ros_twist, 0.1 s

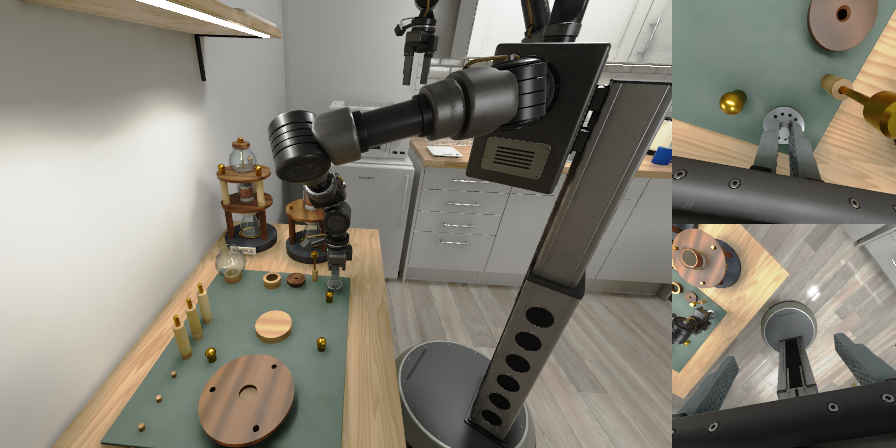R 385 -38 1326, 0 0 -100, 0 -100 0, 110. L 385 331 799, 0 0 -100, 66 -75 0, 13. Base. Camera -37 895 1361, 53 -71 -47, -79 -61 3

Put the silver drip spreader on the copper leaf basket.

right_twist: {linear: {x: 0.000, y: 0.000, z: 0.000}, angular: {x: 0.00, y: 0.00, z: 0.00}}
right_gripper: {position: 0.110}
left_twist: {linear: {x: 0.006, y: -0.003, z: 0.203}, angular: {x: 0.00, y: 0.00, z: 0.00}}
left_gripper: {position: 0.008}
cmd_vel: {linear: {x: 0.000, y: 0.000}, angular: {z: 0.00}}
